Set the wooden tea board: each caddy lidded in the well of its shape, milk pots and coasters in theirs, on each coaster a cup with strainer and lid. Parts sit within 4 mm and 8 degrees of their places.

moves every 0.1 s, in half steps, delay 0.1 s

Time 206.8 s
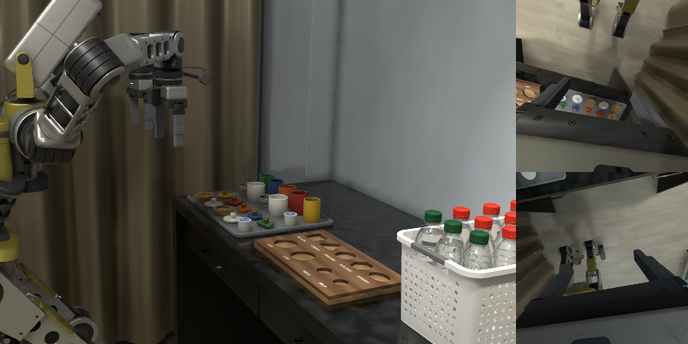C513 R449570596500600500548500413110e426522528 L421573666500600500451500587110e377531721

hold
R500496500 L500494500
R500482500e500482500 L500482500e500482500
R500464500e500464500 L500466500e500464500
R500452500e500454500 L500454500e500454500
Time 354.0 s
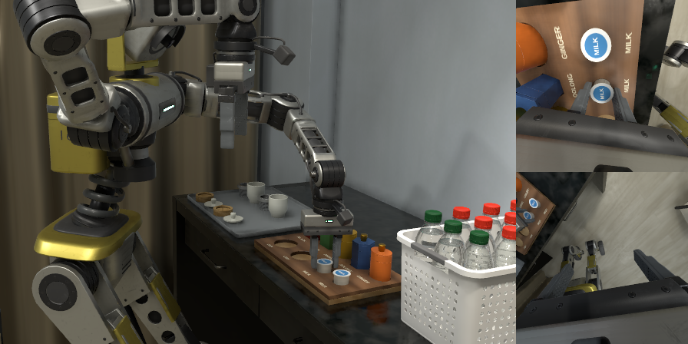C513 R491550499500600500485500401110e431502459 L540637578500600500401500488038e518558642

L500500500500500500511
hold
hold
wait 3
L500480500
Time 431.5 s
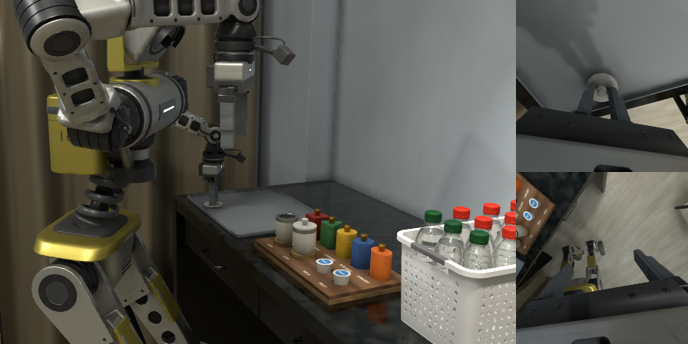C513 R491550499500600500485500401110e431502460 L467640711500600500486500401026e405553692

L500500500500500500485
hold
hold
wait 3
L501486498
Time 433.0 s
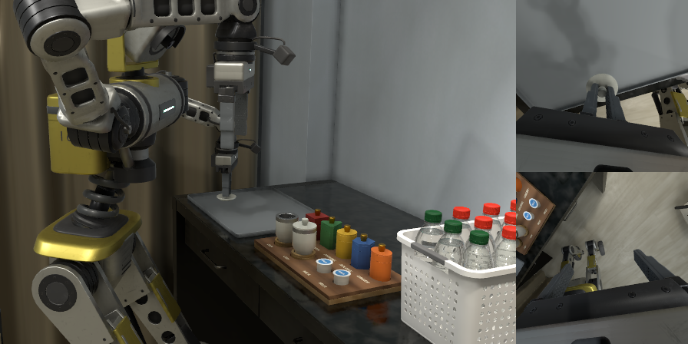C513 R491550499500600500485500401110e431502460 L481627688500600501486501401015e412551696

L550476412
L549474414
L550474415
L552476413
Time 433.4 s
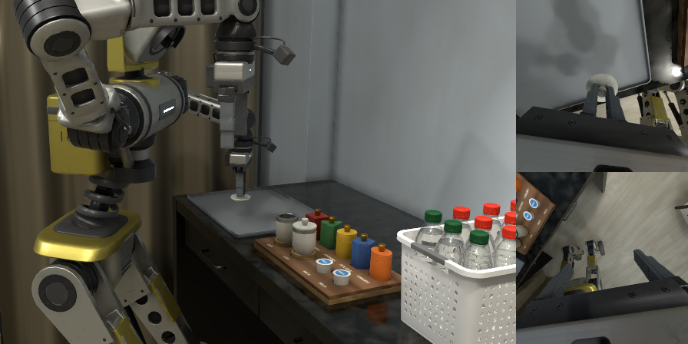C513 R491550499500600500485500401110e431502460 L492622669500600501486501401015e430551702

L550476412
L549474414
L550474415
L552476413
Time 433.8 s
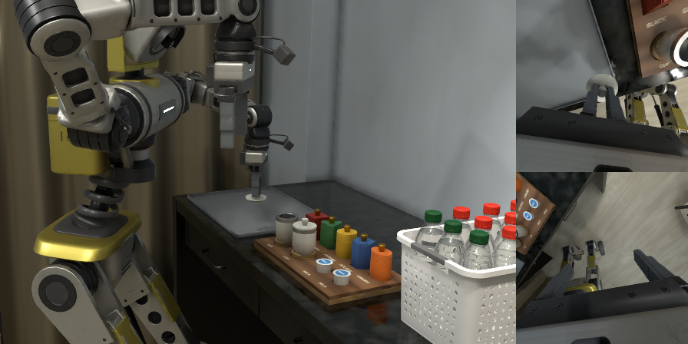C513 R491550499500600500485500401110e431502460 L503616651500600501486501401015e455549703

L552476413
L550478412e616472458
L549480414e609468447
L544490423
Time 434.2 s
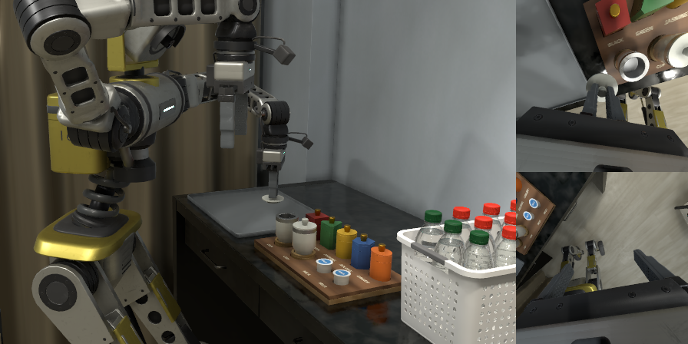C513 R491550499500600500485500401110e431502460 L514612632500600501486501401015e481543694

L538500438
L525510458
L514518475
L506514489
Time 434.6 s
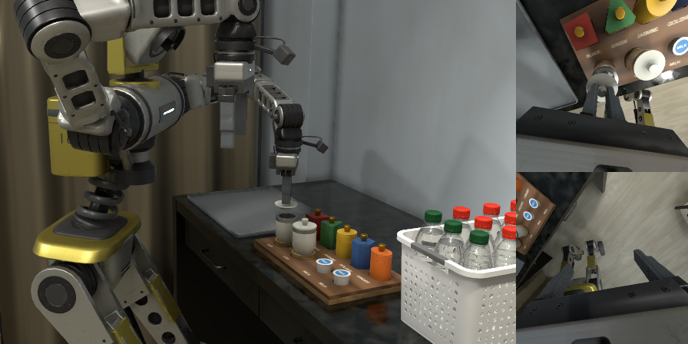C513 R491550499500600500485500401110e431503460 L520613622500600500486500401015e493542686

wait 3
L500500500
hold
hold
L500506500
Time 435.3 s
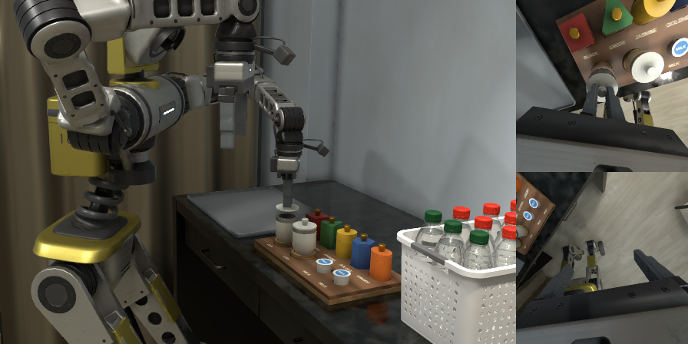C513 R491550499500600500485500401110e431503460 L520614621500600500486500401015e493542686

L500512500
L500514500
L500512500
L500512500
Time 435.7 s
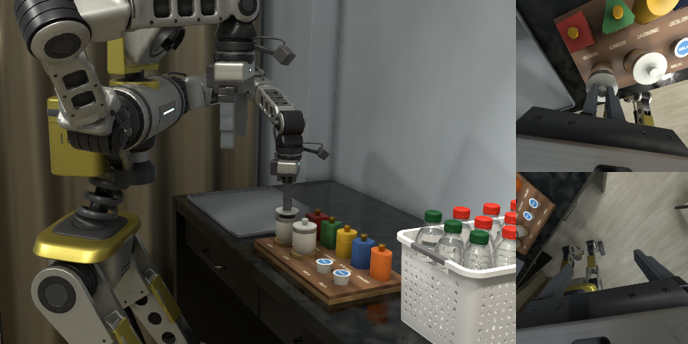C513 R491550499500600500485500401110e431503460 L520617621500600500486500401015e493543686

L500512500
L500510500
L500508500
hold
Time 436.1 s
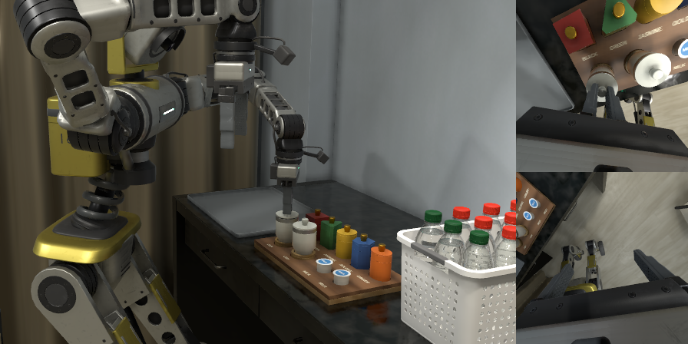C513 R491550499500600500485500401110e431503460 L520619621500600500486500401015e494544685

hold
hold
L500500500500500500511
hold
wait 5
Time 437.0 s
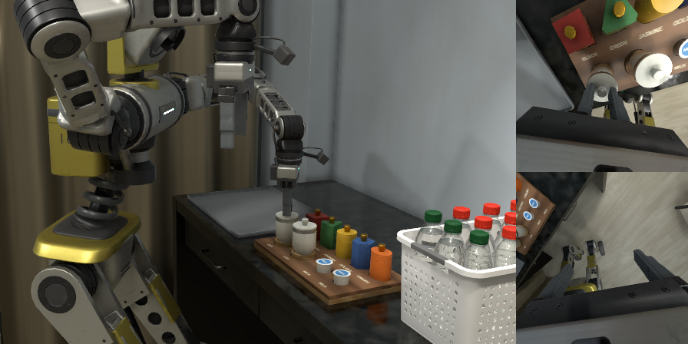C513 R491550499500600500485500401110e431503460 L520619621500600500486500401026e494544685

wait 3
L500484500
L500464500
L499448502
L499438504500500500540
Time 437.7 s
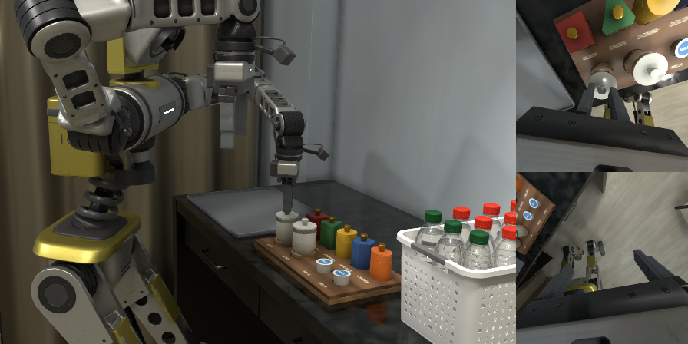C513 R491550499500600500485500401110e431503460 L520612621500600500486500401026e492542686

L495432519500500500540
L491434538500500500540
L486452560500500500540
L484474573499500502540
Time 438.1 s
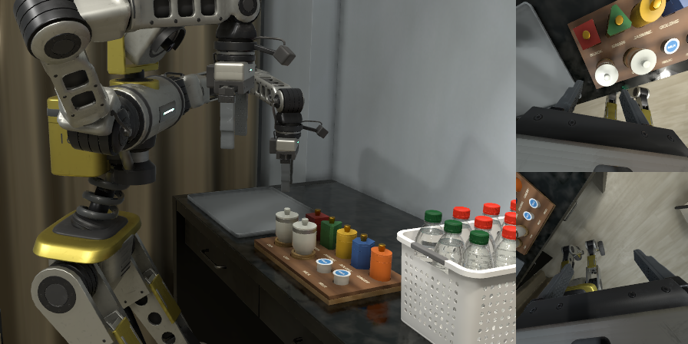C513 R491550499500600500485500401110e431503460 L519600627501600500486500401081e483541693

L484490573500500503514
L484498566502500501500
L489502550
L493502535
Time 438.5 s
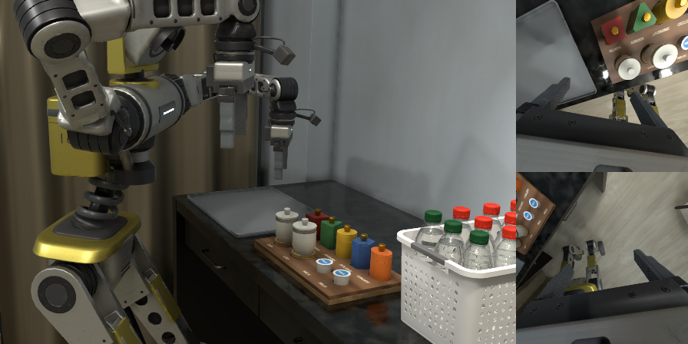C513 R491550499500600500485500401110e431503460 L515598642500600500486500401110e469545699

L495500519
hold
hold
hold
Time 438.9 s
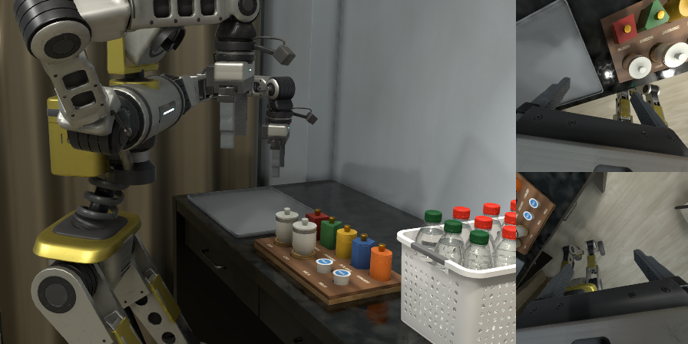C513 R491550499500600500485500401110e431503460 L514598646500600500486500401110e467546700

hold
hold
hold
hold
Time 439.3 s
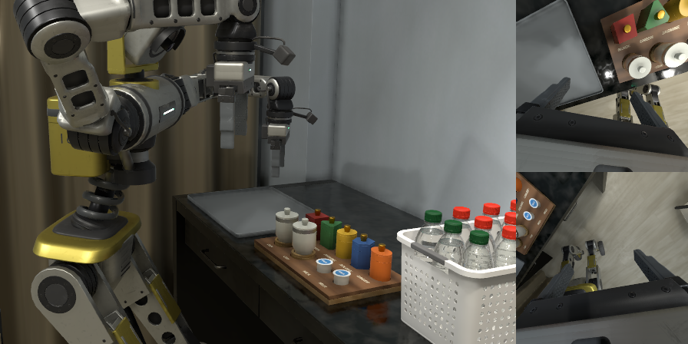C513 R491550499500600500485500401110e431503460 L514598646500600500486500401110e467546700

hold
hold
hold
hold
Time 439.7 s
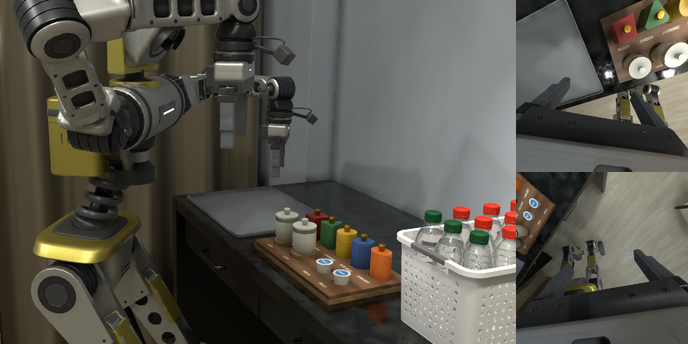C513 R491550499500600500485500401110e431503460 L514598646500600500486500401110e467546700

done
